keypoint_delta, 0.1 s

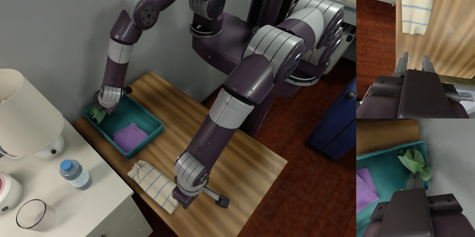R -332 697 591, -44 80 40, -59 -60 54, 3. L 23 658 194, 0 100 1, 68 -1 73, 40. Base. Camera 790, -2 80 60, 100 2 0

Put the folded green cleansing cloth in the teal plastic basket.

R509508492500502499495497504 L500500500 B500500500
